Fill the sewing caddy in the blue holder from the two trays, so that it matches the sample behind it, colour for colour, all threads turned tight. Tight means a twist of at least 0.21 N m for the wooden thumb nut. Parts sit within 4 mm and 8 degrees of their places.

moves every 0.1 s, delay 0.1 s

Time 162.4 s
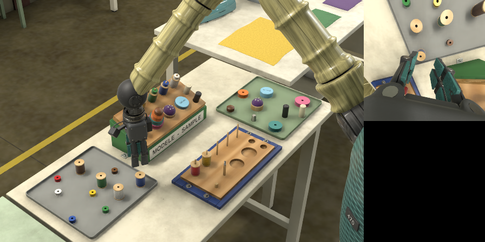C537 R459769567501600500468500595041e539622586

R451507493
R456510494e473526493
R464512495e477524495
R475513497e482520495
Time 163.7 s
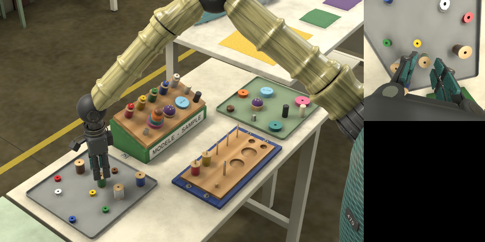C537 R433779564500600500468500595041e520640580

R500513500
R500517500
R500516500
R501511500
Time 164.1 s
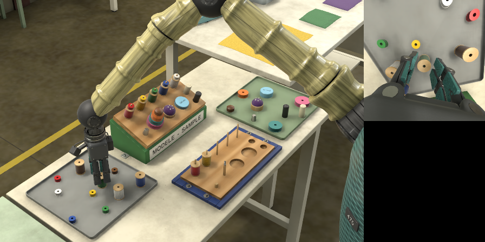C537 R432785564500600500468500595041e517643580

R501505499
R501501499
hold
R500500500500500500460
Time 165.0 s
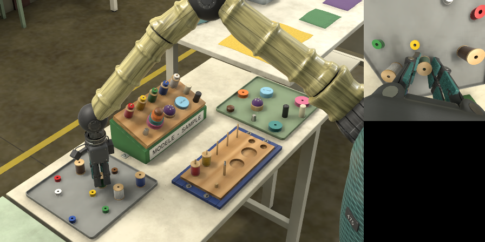C537 R432788564500600500468500595029e516645580

R501485499
R505477500
R511472500e516480505
R522468501e524473508
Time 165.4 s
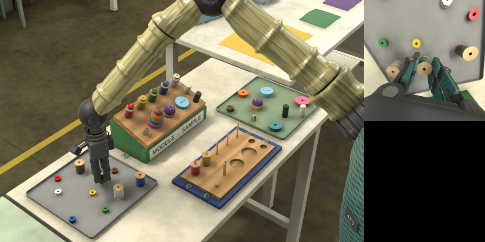C537 R433782564500600500468500595029e519641580

R535468503e530468509
R543474504e533468509
R547481506e533471509
R549487508e532474509
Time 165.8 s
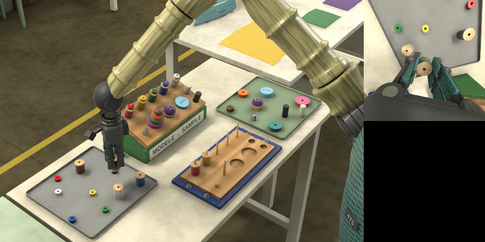C537 R447769565499600500468500595029e532627584

R550491509e532477509
R550494511e530480509
R550496512e530481508
R549497514e530483508
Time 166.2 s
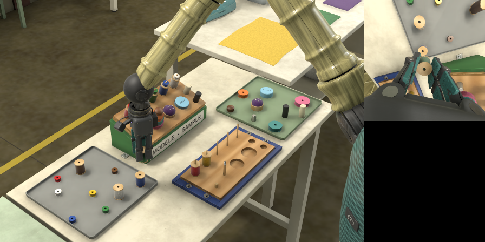C537 R469765569499600500468500595029e546617588

R549499516e530485509
R548499518e530487509
R547500519e529488508
R547500520e529489509
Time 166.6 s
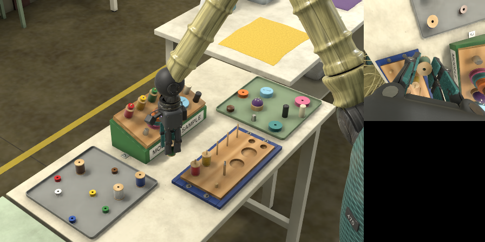C537 R490764576499600500468500595029e560610592

R546500522e530490509
R544501524e525489501
R541502525e517487489
R535502522e509487483
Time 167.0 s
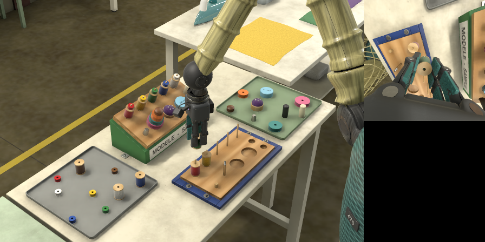C537 R511764586499600499468500595029e574605595

R528502519e504490484
R521503515e502495491
R514503511e500498495
R508503507e496498493
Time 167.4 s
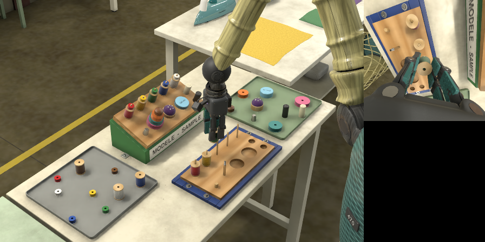C537 R524766594499600500468500595029e577601590

R504502503e494499494
R502501500e496499496
Re498500498
hold
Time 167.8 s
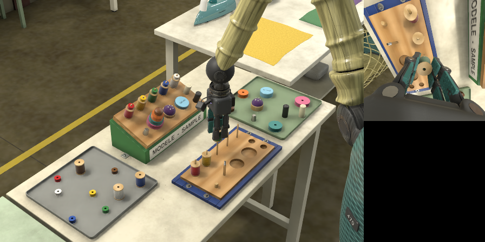C537 R526767596500600500468500595029e576600588

hold
R500502500
R500504500
R500505500
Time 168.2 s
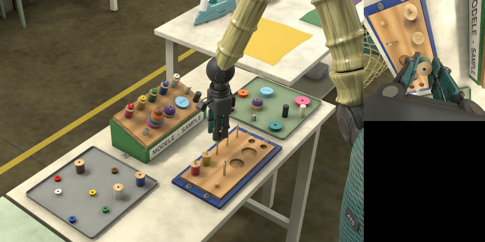C537 R526767597500600500468500595029e575600588

R500505499
R500506499
R500508499
R500513500
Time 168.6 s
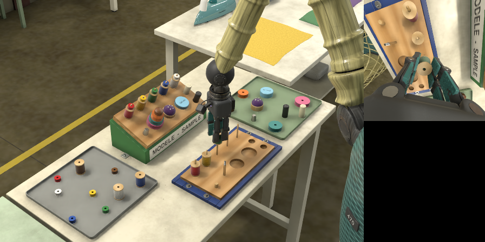C537 R526770597500600500468500595029e572602588

R500517500
R500520500
R500521499
R500517499
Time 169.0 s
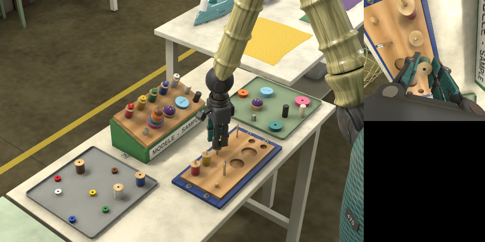C537 R526777597500600500468500595029e564606589

R500512500500500500500
R501507500
R501503500
hold
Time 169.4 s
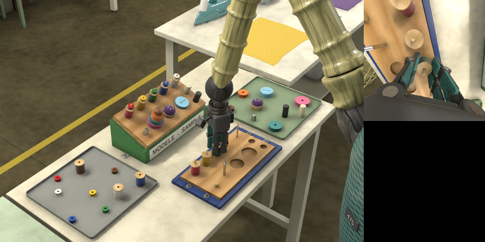C537 R526784597500600500468500595029e558610590

hold
R500500499500500500510
R500500499500500500509
hold
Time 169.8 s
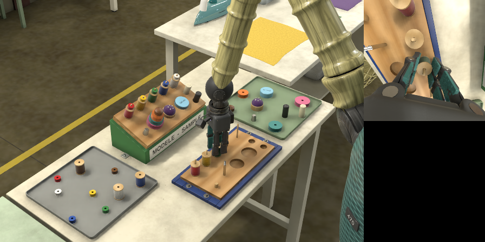C537 R526784597500600500468500595034e558610590

R500500500
R500496500
R500490500
R500482499
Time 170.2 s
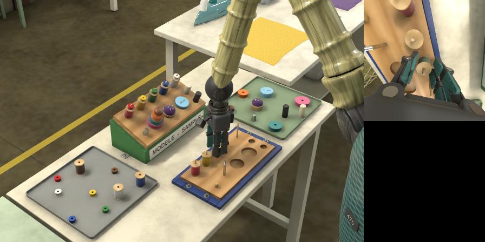C537 R526783597500600500468501595038e558610590

R500474499
R493472495
R479477488
R465486482e495498491
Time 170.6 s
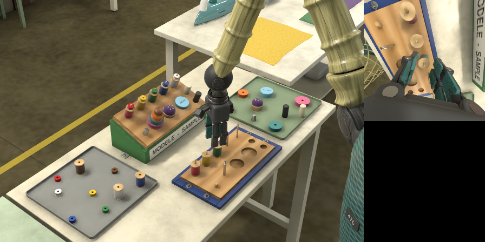C537 R523772595500600500468500595038e568604589

R458494479e483504490
R457498478500500500503e477507489
R457498477
R457499477
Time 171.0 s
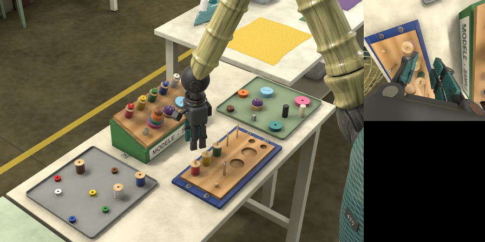C537 R505769586501600500468500595040e562604583

R457500477
R457502478
R458503478
R458504478
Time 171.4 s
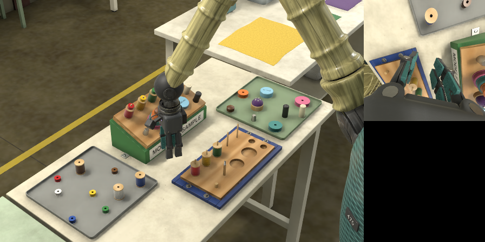C537 R486769576501600500468500595041e550609577

R458507478
R463510481
R471513485
R480514489500500501500
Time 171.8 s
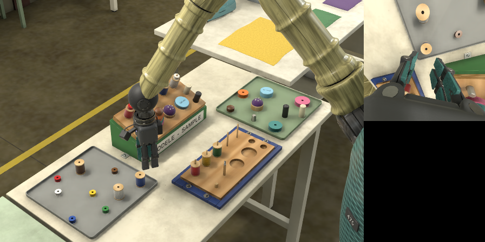C537 R468773567501600500468500595041e538616571

R488514494
R494511497
R499507499
R500503500
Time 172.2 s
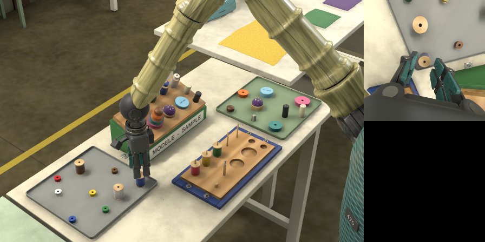C537 R463779565500600500468500595041e531621569

hold
hold
R501507500
R501514500
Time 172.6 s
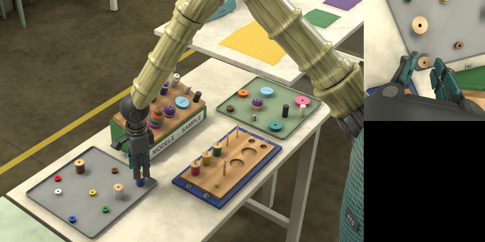C537 R463779565500600500468500595041e530622569

R500517500
R499515500
R501511499
R501506499
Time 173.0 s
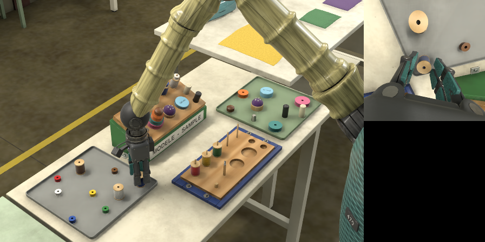C537 R463787565500600500468500595041e526626569

hold
hold
R500500500500500500460
hold
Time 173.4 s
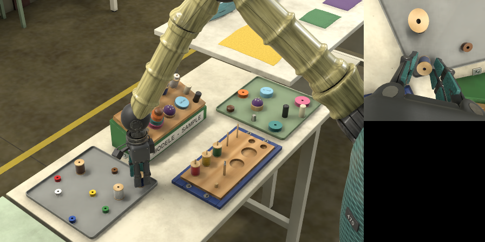C537 R463788565500600500468500595041e525627569

hold
hold
R500498499
R500493499
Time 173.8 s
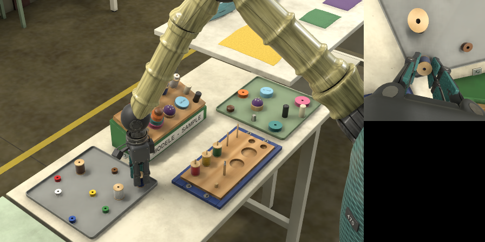C537 R463788565500600500468500595028e525627569

R501486500
R504478501
R508471503e521481507
R518468508
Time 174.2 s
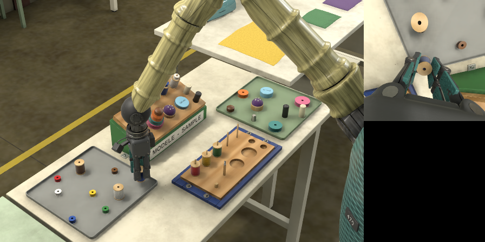C537 R464781565500600500468500595028e529623569

R528467513
R536473517
R539480519
R541487521
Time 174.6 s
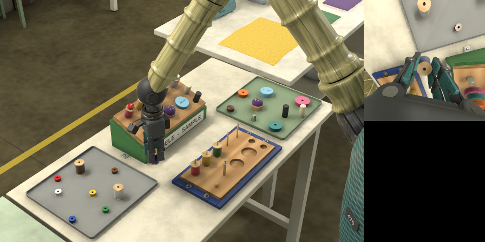C537 R477768572499600500468500595028e543612574

R542491523
R543494524
R543496524
R543498524
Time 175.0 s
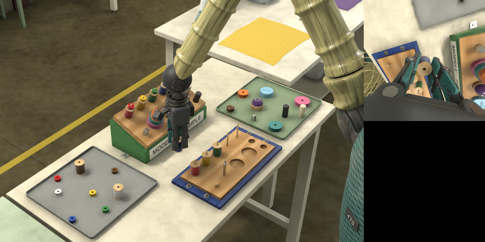C537 R496764582499600500468500595028e558605580

R542500525
R541501526
R540501527
R540501527
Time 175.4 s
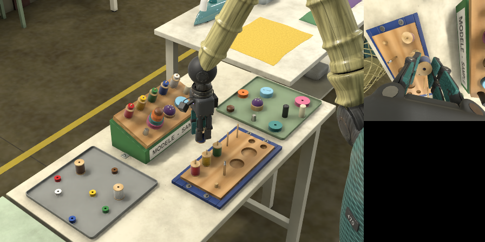C537 R514764593500600500468500595028e570601586

R539501526e519494504
R532501523e509494495
R526502519e502496492
R519503515e498498494
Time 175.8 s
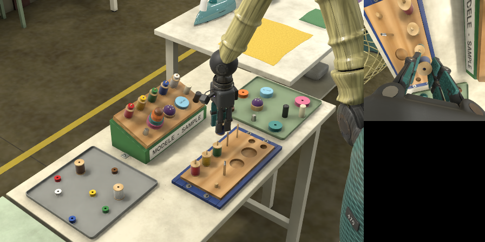C537 R530765604500600500468500595028e579599589

R514504511e497499497
R508504506
R504503502
hold
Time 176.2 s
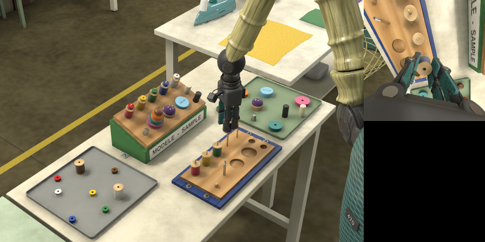C537 R535767608500600500468500595028e579599588

hold
hold
R500502500
R501504500
